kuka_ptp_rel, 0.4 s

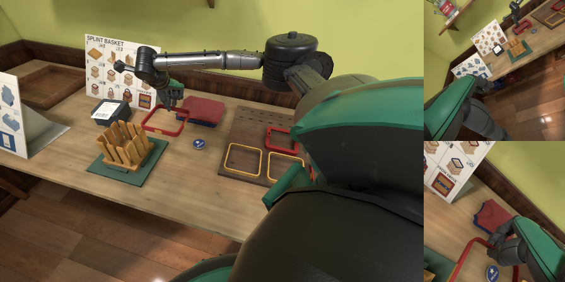R joints 90 50 -96 88 54 -89 100, 568 -328 170, -4 2 -100, 51 -86 -4, 0, tips 15 40 124, 24 55 126, 6 55 125, -10 43 56, -22 42 51. L joints -14 93 58 87 119 -103 -37, 361 456 487, 0 1 -100, -66 75 1, 96, tips 15 12 123, 21 -106 124, 4 -106 125, -13 -107 122, -28 -104 102. Torso joints 312. Base. Head -44 45. Camera 85 -57 567, 47 -49 -73, -69 -72 4

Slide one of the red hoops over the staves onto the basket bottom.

R: PTP_REL {A1 -1.05, A2 -17.67, A3 1.94, A4 -15.98, A5 0.39, A6 -2.08, A7 0.59}
R: GRIP(0.0)
L: PTP_REL {A1 0.02, A2 -0.05, A3 0.01, A4 0.07, A5 -0.02, A6 -0.02, A7 0.04}
